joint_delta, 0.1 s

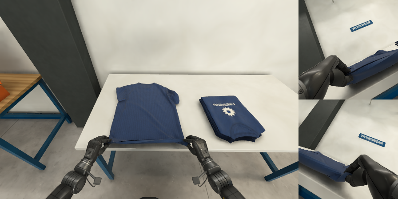R joints -18 28 -14 98 -165 -16 -163, 412 -203 53, 72 37 -59, 62 6 79, 0, tips 16 39 125, 21 50 126, 5 48 125, -12 47 122, -28 49 109. L joints -17 34 -17 97 29 19 9, 411 223 52, 72 -37 -59, -62 6 -78, 0, tips 15 -38 125, 20 -51 126, 4 -48 125, -13 -47 121, -28 -48 110. Torso joints 388. Base. Head 0 43. Camera 71 0 686, 73 0 -68, 0 -100 0

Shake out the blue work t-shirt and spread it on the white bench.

R498500500498499494497500t503532485i498481491m500493496r500501500l500500500 L499499499498498505498500t503467484i499520491m501508495 B500500500
